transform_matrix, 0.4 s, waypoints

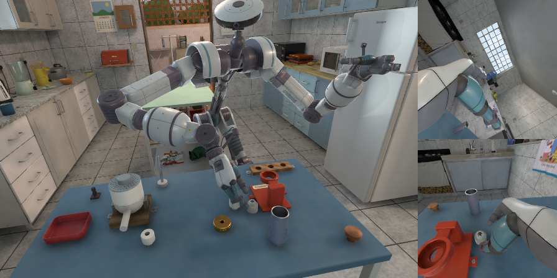R 698 -371 858, 33 43 -84, 79 -62 -1, 34, tips 21 20 154, 22 96 155, 9 55 93. L 738 104 1262, 1 -99 17, -100 -2 -8, 119, tips 21 13 152, 30 -130 154, 6 -130 154. Camera 1193 -757 1388, -80 42 -44, 49 87 -5
right matrix: 0.519 0.788 0.331 0.698 0.659 -0.615 0.432 -0.371 0.545 -0.006 -0.839 0.858; gripper: 0.034; thumb: 0.021 0.020 0.154; index: 0.022 0.096 0.155; middle: 0.009 0.055 0.093
left matrix: -0.081 -0.997 0.007 0.738 0.165 -0.020 -0.986 0.104 0.983 -0.079 0.166 1.262; gripper: 0.119; thumb: 0.021 0.013 0.152; index: 0.030 -0.130 0.154; middle: 0.006 -0.130 0.154

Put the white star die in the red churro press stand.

right matrix: 0.519 0.788 0.332 0.712 0.659 -0.616 0.432 -0.352 0.545 -0.006 -0.839 0.824; gripper: 0.035; thumb: 0.022 0.020 0.154
